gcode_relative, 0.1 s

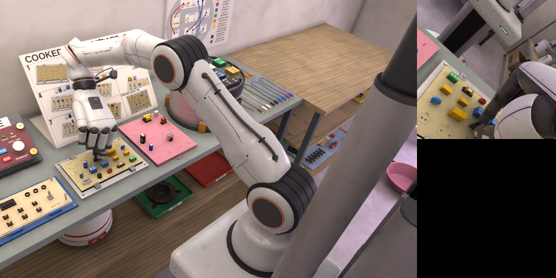R 604 123 39, -5 21 -98, -100 6 7, 0, tips 22 57 176, 23 77 178, 9 64 89, -14 61 79, -31 59 72. Base. Camera -111 488 780, 49 -60 -64, -69 -71 15

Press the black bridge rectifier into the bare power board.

G91 G1 X0.2 Y-0.2 Z-2.4 A0.0 B0.0 C-0.3 S0.0
